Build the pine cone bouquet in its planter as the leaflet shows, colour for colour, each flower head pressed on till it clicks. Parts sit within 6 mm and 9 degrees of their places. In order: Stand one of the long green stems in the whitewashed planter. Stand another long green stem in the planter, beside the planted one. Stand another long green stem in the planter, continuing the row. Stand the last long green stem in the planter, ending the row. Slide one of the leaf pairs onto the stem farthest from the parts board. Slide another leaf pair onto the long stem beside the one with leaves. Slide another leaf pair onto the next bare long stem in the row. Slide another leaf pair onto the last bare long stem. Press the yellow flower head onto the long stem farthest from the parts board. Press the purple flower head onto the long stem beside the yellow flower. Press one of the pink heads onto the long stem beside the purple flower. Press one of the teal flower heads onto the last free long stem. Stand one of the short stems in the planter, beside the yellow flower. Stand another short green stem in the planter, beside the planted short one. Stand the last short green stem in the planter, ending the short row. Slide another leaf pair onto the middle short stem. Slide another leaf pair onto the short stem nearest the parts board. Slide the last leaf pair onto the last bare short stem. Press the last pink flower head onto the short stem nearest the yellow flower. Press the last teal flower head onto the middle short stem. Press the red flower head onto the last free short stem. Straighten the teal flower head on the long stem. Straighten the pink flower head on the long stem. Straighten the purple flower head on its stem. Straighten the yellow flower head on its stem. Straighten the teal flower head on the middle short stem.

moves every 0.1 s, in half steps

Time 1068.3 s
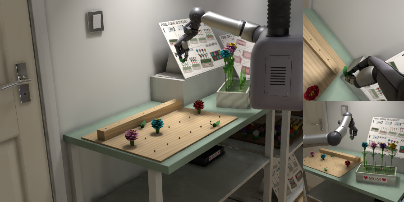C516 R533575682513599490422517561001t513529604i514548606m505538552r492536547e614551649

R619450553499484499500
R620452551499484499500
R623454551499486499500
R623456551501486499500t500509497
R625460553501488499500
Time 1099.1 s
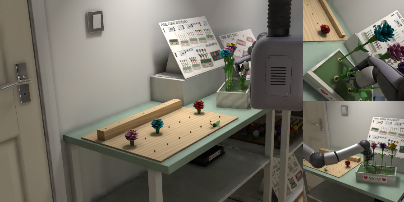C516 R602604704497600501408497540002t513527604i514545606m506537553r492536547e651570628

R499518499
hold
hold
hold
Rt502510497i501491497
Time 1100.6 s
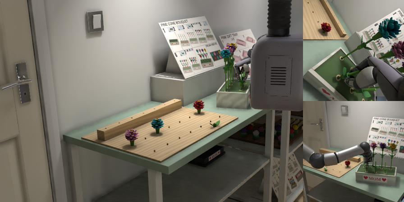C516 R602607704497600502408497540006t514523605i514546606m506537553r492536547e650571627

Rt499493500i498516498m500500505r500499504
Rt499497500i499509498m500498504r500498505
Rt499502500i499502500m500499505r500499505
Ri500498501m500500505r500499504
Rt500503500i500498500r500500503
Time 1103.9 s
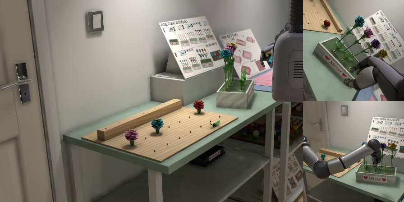C516 R635593713497600501408496539012t513522605i512557605m506536562r492534555e679570637

hold
hold
hold
hold
hold
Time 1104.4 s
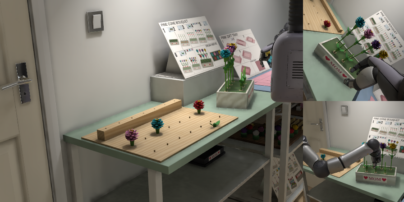C516 R634593712497600502408497539012t513522605i512557605m506536562r492534555e678570636

hold
hold
hold
hold
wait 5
R493478493501496499500t500501500
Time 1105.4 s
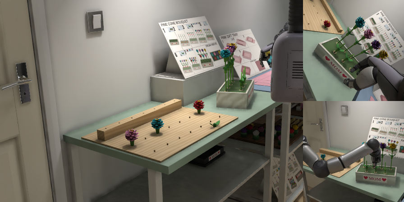C516 R634592712497600502408497539012t513522605i512557605m506536562r492534555e678570636

R485456484501490499500
R467432465503480497500
R450420445503472497500
R434422424504464496500
R424432414505458494500e496494507
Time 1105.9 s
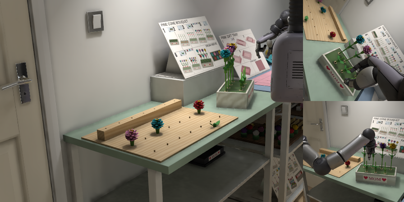C516 R628580704498600503403498526011t513523605i512557605m506536562r492534555e678566637

R424450414505454494500
R429462418507452495500
R434476424507452495500
R438482428507452495500
R444490434505452494500
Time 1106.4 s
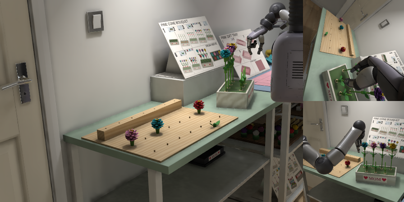C516 R612572686501600509401502489011t513523605i512557605m506536562r492534555e677566640

R446494438505452494500
R450498442505452494500
R450502445505452494500
R453504447505452494500
R455506449505452494500
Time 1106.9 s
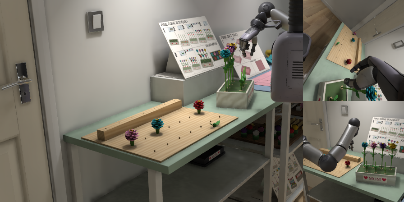C516 R604572676501599513409507459011t513523605i512557605m506536562r492534555e673564644

R456508450505452494500
R458510451505452494500
R460510451505452494500
R460512451507452495500
R461514454507452495500
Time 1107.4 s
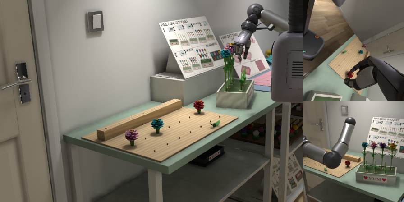C516 R594575665500598519431513429011t513523605i512557605m506536562r492534555e669563649

R461516454507452495500
R461518454505452494500
R461520454505452494500
R461520454505452494500
R461522454508452494500
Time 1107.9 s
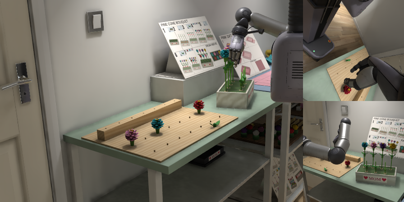C516 R587579656496597522460519410011t513523605i512557605m506536562r492534555e662560655

R462524453508454494500
R462528453507454495500
R460530451505452494500
R459534450505452494500
R458538449505452494500
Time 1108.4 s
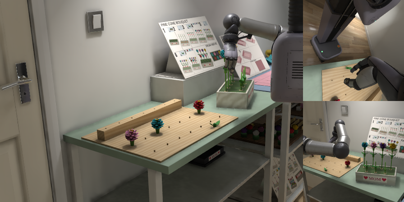C516 R579585646492596525493525403011t513523605i512557605m506536562r492534555e652557661

R456542447507452495500
R453548445507452495500
R450556442507452495500
R447566436507452495500
R442578432507454495500
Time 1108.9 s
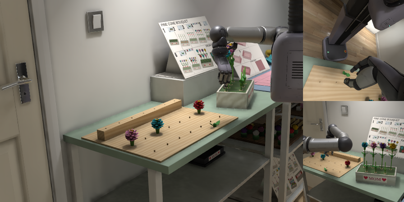C516 R568596634487596526527529408011t513523605i512557605m506536562r492534555e636554666

R444590431507456495500
R447598434504460496500
R457598446504466496500
R468592461503474497500
R482576478
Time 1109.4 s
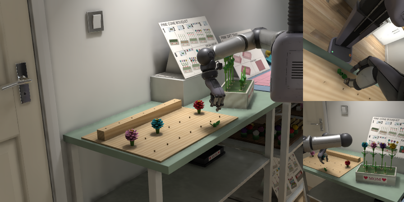C516 R559616623484595526551531419011t513523605i512557605m506536562r492534555e614554667

R494558489e481522497
R498534496
hold
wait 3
R501500499
hold
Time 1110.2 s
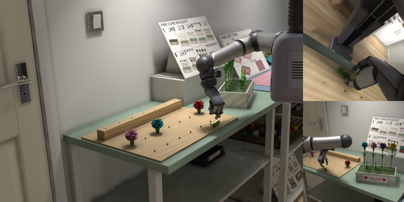C516 R558622622483595526551531420011t513523605i512557605m506536562r492534555e611557667

hold
R503500497
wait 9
R499498499
hold
hold
R500520497500498500500
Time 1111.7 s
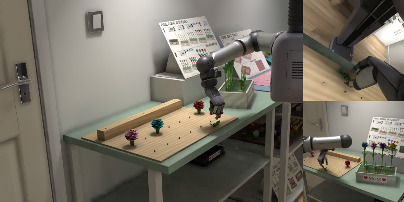C516 R559622622483595526551531420011t513523605i512557605m506536562r492534555e611557667

R500542497
R501554499
R500550500501498501500
R501532499
hold
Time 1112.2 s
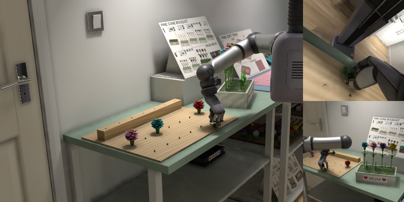C516 R559631622483595526553531421011t513523605i512557605m506536562r492534555e609559667

hold
hold
hold
Rt499506500i500497501
hold
Rt500506499i501496500
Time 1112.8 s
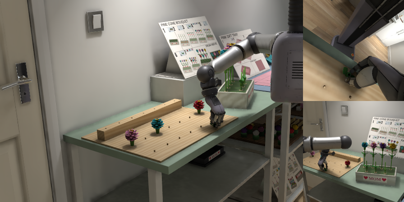C516 R559631622483595526553531421005t512527605i513553606m506536562r492534555e609559667

Rt501506500i501494500
Rt500505500i500494500
R499500499t500501500i500499500
Rt501505498i501496498
Rt501509496i501493496m500500497r500500497
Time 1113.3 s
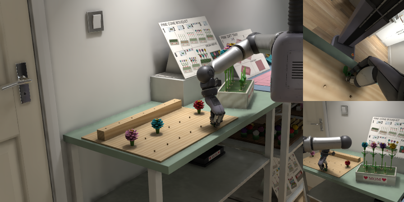C516 R559632622483595526553531421001t513530605i513550605m506536562r492534555e609559667

Ri501493497
Rt500509497i501491497
Rm500500497r500500498
Rt501508498r500500498
Ri501492498m500500497r500500498
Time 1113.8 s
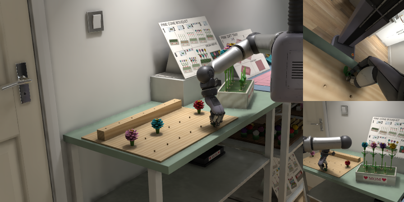C516 R559632622483595526553531421000t512530604i513549605m506536557r492534551e609559667

hold
R500496500m500500497r500500498
R500486500
R500468500500502500500
R505438507500508500500m500501499r500501499
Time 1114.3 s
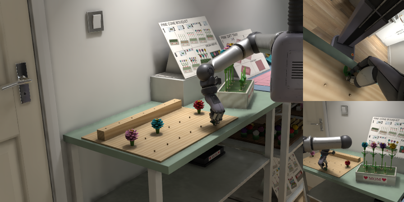C516 R558629623483595526552531421000t512531604i513549605m506537554r492534549e610559667

R512410516500516500500
R526394537500526500500
R537390555499532501500m500501499r499501499
R548398572499538501500
R553408582499542501500
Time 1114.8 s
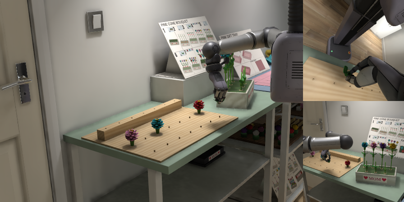C516 R565608633487595528535531411000t512531604i513549605m506538553r491536547e625554668

R553422582499546499500
R550432579499548499500
R547442574500550500500
R544450571500550500500
R540456566500548500500
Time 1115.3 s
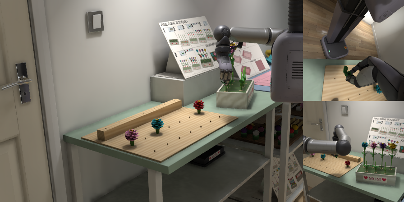C516 R574596648496595530505530405000t512531604i513549605m506538553r491536547e644556664

R539460562500548500500e553506480
R536462559500548500500
R534464558500550500500
R533466556499548501500
R531468555499548501500
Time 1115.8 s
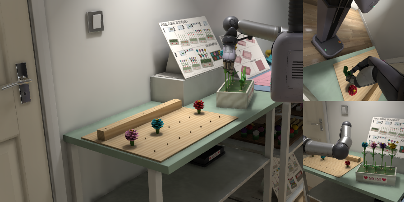C516 R582588661506596529472529409000t512531604i513549605m506538553r491536547e654557660

R530470554499548501500
R531472552500548500500
R530472554500548500500
R530474554500550500500
R530474554499550501500
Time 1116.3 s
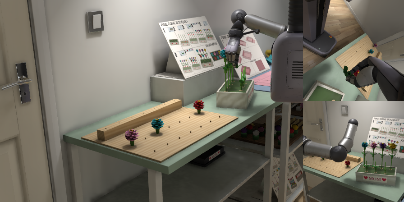C516 R590582673515596524439528426000t512531604i513549605m506538553r491536547e658559657

R531474552499548501500
R530474554500548500500
R530474554500548500500
R530476556500548500500
R532476558500548503500
